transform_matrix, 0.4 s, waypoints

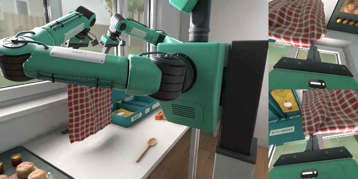R 604 -51 482, 57 0 -82, 0 100 0, 2. L 604 174 484, 57 -1 -82, 1 100 0, 2. Base. Camera -148 732 543, 55 -80 -24, -82 -57 0
right matrix: -0.821 0.001 0.570 0.604 -0.001 1.000 -0.004 -0.051 -0.570 -0.004 -0.821 0.482; gripper: 0.002
left matrix: -0.822 0.012 0.569 0.604 0.011 1.000 -0.005 0.174 -0.569 0.002 -0.822 0.484; gripper: 0.002
base: 0.000 0.000 0.000

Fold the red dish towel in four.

right matrix: -0.821 0.001 0.570 0.609 -0.001 1.000 -0.004 -0.051 -0.570 -0.004 -0.821 0.482
left matrix: -0.822 0.012 0.569 0.610 0.011 1.000 -0.005 0.175 -0.569 0.002 -0.822 0.484; gripper: 0.001
